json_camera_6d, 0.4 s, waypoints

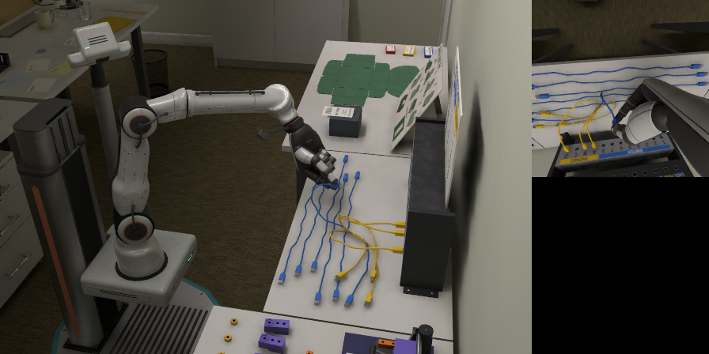R 197 14 1808, 66 61 -45, 6 55 83, 0, tips 22 53 176, 24 80 178, 9 64 89, -14 61 79, -31 60 72. Base. Camera 1144, -3 -83 -55
{"arm": {"position": [0.197, 0.014, 1.808], "rotation": [-0.752, 0.575, -0.323, 0.059, 0.547, 0.835], "gripper": 0.000, "thumb": [0.022, 0.053, 0.176], "index": [0.024, 0.080, 0.178], "middle": [0.009, 0.064, 0.089], "ring": [-0.014, 0.061, 0.079], "little": [-0.031, 0.060, 0.072]}, "base": [0.000, 0.000, 0.000]}

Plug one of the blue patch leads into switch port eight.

{"arm": {"position": [0.227, 0.063, 1.768], "rotation": [-0.797, 0.411, -0.442, 0.038, 0.766, 0.642], "gripper": 0.000, "thumb": [0.025, 0.073, 0.169], "index": [0.027, 0.060, 0.170], "middle": [0.009, 0.064, 0.089], "ring": [-0.015, 0.060, 0.080], "little": [-0.030, 0.059, 0.072]}, "base": [0.000, 0.000, 0.000]}
